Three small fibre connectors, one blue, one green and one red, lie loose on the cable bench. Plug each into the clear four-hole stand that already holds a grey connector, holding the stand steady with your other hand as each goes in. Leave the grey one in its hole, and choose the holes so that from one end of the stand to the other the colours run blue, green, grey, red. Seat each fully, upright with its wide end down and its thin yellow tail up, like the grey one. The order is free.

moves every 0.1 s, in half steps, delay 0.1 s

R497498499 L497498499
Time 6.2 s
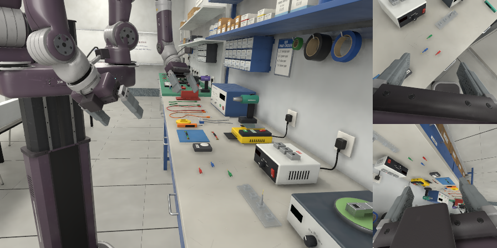C517 R462544398540573556408530527094e425434377 L506539489544574449431492428094e469428510

L497498499500502500500
L493502500504506500500
L485508502509516499500
L474512503515526498500
L466516506521538497500
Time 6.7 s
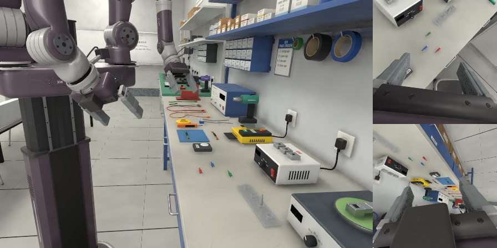C517 R462543398540573556408530527094e425434377 L504540489540576449425496434094e469428510

L458522511526550497500
L454526520531560494500
R498500501 L450528529535570493500
L448530542542582492500
L452530558545592490500
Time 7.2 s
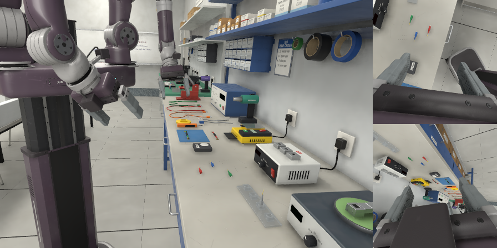C517 R462544398540573556408530527094e425434377 L492547494519588456402513484094e469428510

L461528573546602487500
L476522586549612485500
L495516595553622483500
L519508600553630481500
L543500598553636481500
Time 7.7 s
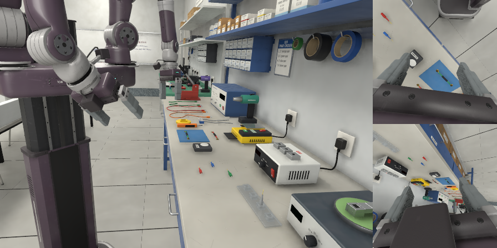C517 R462544398540573556408530527094e425434377 L487553516503599489442511580094e470428510

L571490586556640477500
L598480566557646474500
L615468540556650472500
L633458511557654471500
L645448474560656468500
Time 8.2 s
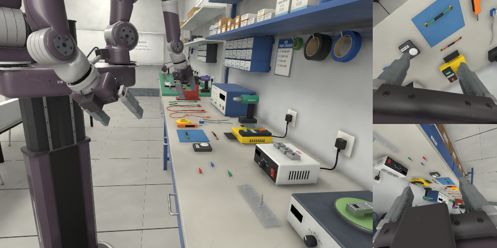C517 R462544398540573556408530527094e425434377 L511548533534592517562464570094e472429510

L642444439560654463500
L630442409558652460500
L607444385556650456500
L578448372553646456500
L546456367550638455500
